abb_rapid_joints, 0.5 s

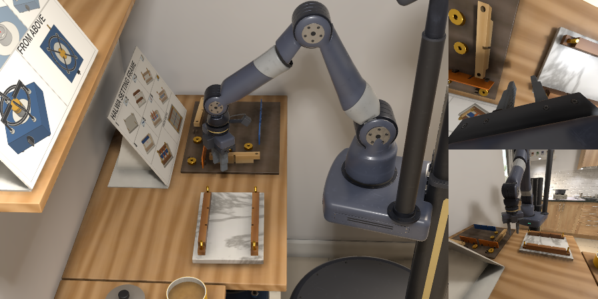R joints -18 36 90 0 54 147, 482 137 943, 0 0 -100, -77 63 0, 34. Torso joints 521. Base. Camera -82 1519 2138, 29 -74 -61, -94 -34 -4
MoveAbsJ [-17.9,35.8,90.3,0.0,53.8,147.2], vmax, fine, tool0;
g_MoveTo 34.0;
Set_torso [520.9];
Set_base [0.0,0.0,0.0];

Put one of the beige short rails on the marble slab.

MoveAbsJ [-4.5,35.8,93.1,-0.3,50.7,166.7], vmax, fine, tool0;
Set_base [0.1,-0.1,0.0];
